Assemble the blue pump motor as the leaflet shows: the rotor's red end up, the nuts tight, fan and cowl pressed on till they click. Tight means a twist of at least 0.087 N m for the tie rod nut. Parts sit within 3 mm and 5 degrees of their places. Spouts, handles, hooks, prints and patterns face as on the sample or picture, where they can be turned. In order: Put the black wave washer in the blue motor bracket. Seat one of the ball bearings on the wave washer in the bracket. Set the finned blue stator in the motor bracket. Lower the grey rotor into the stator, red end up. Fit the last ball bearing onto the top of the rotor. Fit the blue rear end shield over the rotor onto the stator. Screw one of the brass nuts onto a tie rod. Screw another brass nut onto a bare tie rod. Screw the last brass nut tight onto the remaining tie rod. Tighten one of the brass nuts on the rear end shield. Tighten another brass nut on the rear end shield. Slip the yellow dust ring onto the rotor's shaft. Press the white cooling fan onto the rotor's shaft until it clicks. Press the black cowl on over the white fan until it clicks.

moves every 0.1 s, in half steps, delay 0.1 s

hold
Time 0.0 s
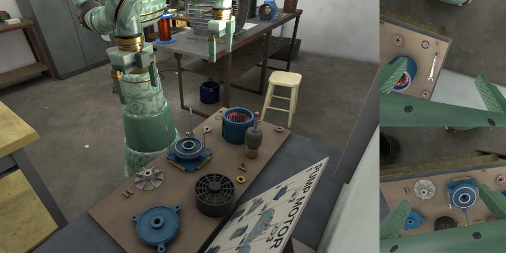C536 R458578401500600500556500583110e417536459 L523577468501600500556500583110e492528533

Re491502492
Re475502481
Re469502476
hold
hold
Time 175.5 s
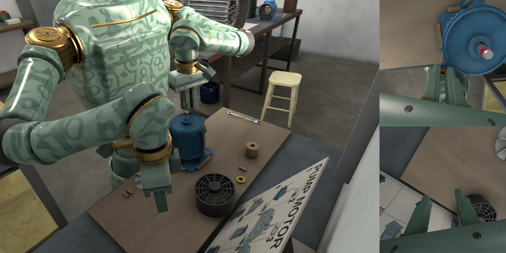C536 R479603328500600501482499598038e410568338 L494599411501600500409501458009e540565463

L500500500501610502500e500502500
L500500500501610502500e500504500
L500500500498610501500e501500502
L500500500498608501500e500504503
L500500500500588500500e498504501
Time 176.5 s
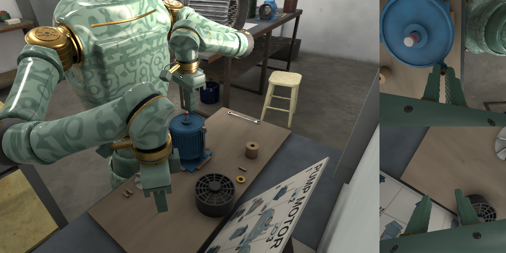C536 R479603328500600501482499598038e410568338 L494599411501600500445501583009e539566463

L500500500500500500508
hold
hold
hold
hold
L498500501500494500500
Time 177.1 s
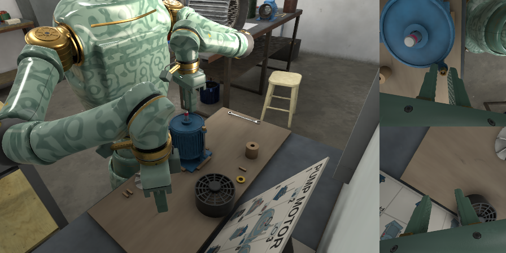C536 R479603328500600501482499598038e410568338 L494599411501600500445501583017e539566463

L498500501500462500500
L498498501500428500500
L501498502500404500500
L501498502499392498500
L500498500499388498500
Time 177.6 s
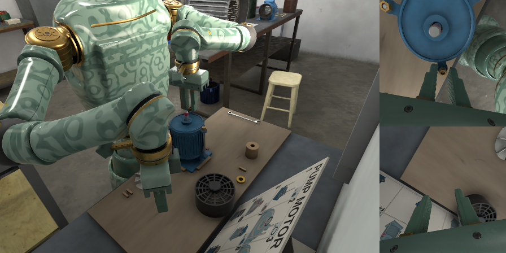C536 R479603328500600501482499598038e410568338 L494599411501600500409501541017e541560463

L498498501500388500500e507458502
L498500501500388500500
L500500500500388500500
L500498500499390498500
L498498501499388498500
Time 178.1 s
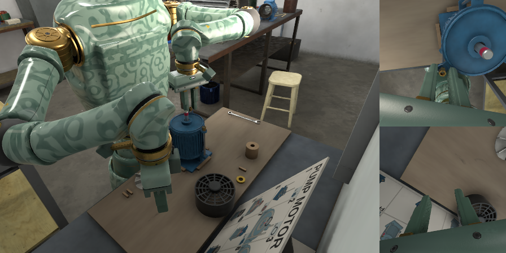C536 R479603328500600501482499598038e410568338 L494599411501600500418501443017e543548464

L498498501500388500500e497456502
L500498500500388500500
L500498500500388500500
L498498501499388498500
L498498501499388498500
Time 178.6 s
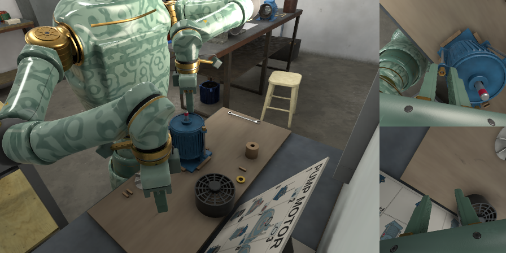C536 R479603328500600501482499598038e410568338 L494599411501600500508500400017e542535464

L500498503500388500500e491462502
L498498501498388501500
L500498500500388500500
L500498500500388500500
L498498501500388500500
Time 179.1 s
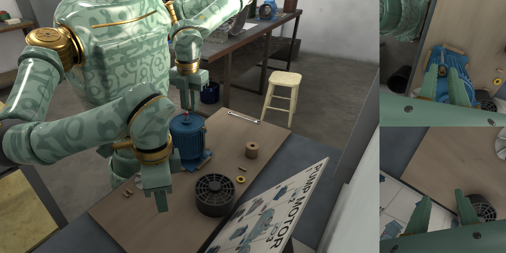C536 R479603328500600501482499598038e410568337 L494599411501600500590499456017e538523464

L498498501500388500500
L500498500499388498500
L500500500499388498500
L498500501498390501500
L498498501498398501500
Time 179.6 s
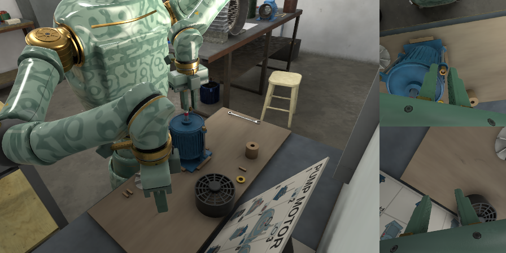C536 R479603328500600501482499598038e410569338 L494599411502600500583499556017e530511463

L500498500500414500500
L500498500500448500500
hold
L500500503500498500500
hold
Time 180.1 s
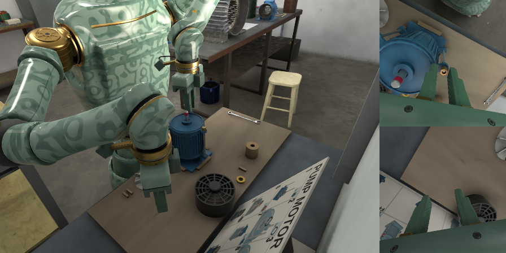C536 R479603328500600501482499598038e410569338 L494599411501600500545500589017e524504463

L498498501500500500491
hold
hold
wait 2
L499500498500500500497
L499500498500506500507
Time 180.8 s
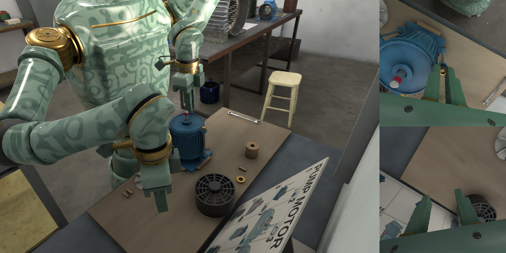C536 R479603329500600501482499598038e410569338 L494599412501600500545499590009e524504463

L499500498500538500500
L500500500500572500500
L498500501498596501500
L498500501500608500500
L498500501500612500500
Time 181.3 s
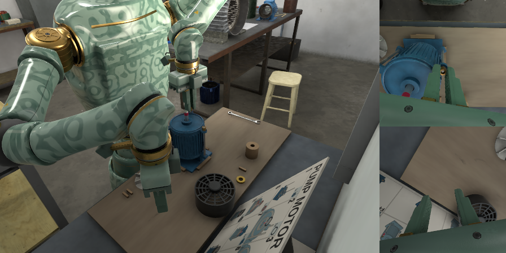C536 R479603328500600501482499598038e410569338 L494599411501600500585499553009e529509464

L498500501501612502500
L498500501501614502500
L498500501500612500500
L500500503500612500500
L500500503500612500500
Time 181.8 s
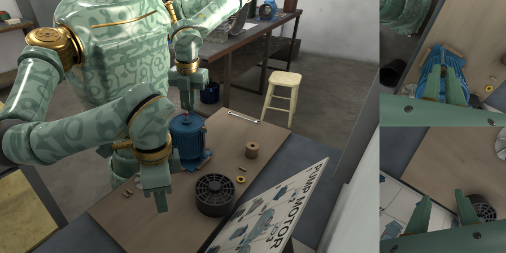C536 R479603328500600501482499598038e410569337 L494599411501600500588499453009e538522464

L501500502501612502500
L501500502501612502500
L501500502500610500500
L501500502500612500500
L500500500500612500500
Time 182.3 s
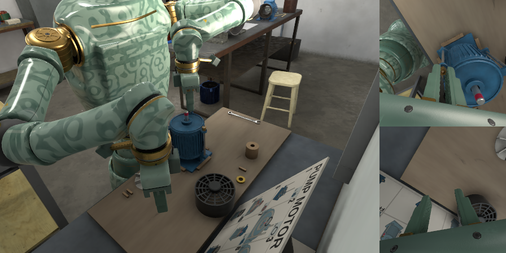C536 R479603328501600501482499598038e410569337 L494599411501600500505500400009e542535465

L500502500500612500500
L498502501500612500500
L498502501500612500500
L498502501500612500500
L498502501500612503500
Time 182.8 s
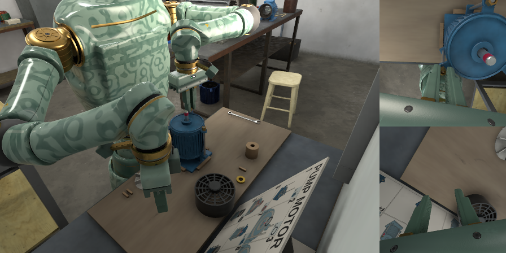C536 R479603328500600501482499598038e410569338 L494599411502600500416501446009e543546464

L498502501501612502500
L500502500501612502500
L500502500501612502500e492552499
L500502500498610501500
L500502500498604501500
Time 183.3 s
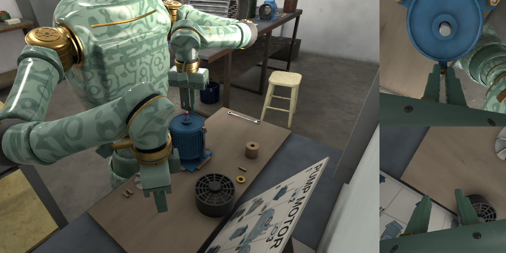C536 R479603328500600501482499598038e410568338 L494599411501600500410501544009e542558463

L500502500500590500500
L500502500500554500500
hold
hold
hold
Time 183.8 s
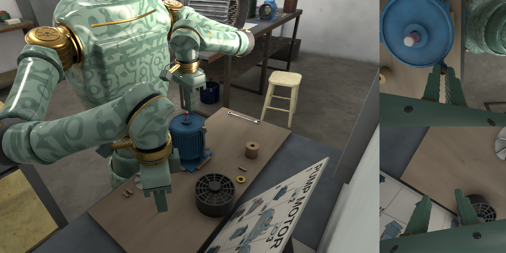C536 R479603329500600501482499598038e410568338 L494599411501600499445501584009e540565463

L500502500500498500510
L500502500500498500508
L498500501
hold
hold
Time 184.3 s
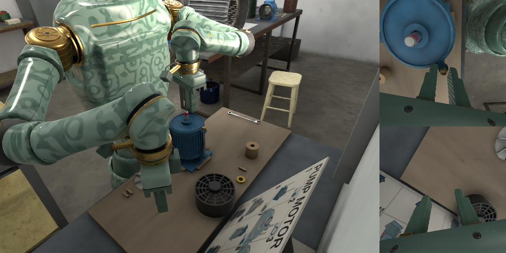C536 R479603328500600501482499598038e410568338 L494599411501600499445501583017e540565463

hold
L498500501500480500500
L498500501500446500500e506484501
L500498503500416500500
L500498503500396500500
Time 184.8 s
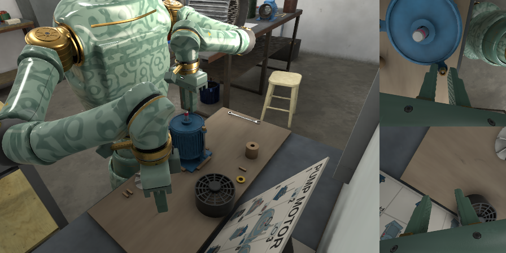C536 R479603328500600501482499598038e410568338 L494599411501600500425501566017e540563463

L500498500499390498500e507458502
L500498500500388500500
L500498500500388500500
L498498501500388500500
L498500501499388498500e501458502
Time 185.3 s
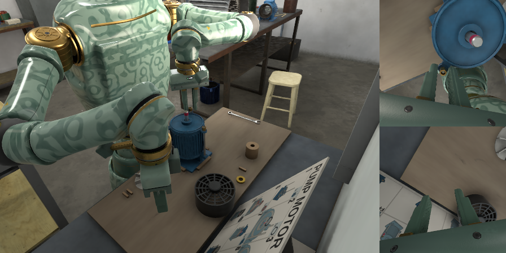C536 R479603328500600501482499598038e410568338 L494599411501600500404501471017e543552464

L498500501499388498500
L498498501500388500500
L500498500500388500500
L500498500500388500500
L498498501500388500500
